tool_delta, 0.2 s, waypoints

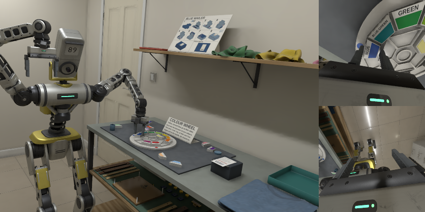R -525 147 1183, 0 100 0, -76 0 -65, 110. L -88 550 1681, 0 100 0, 94 0 -35, 46. Base. Camera 598, 2 20 98, 100 -9 0

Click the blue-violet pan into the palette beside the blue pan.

R500500501 L509496480500500501510 B500500500
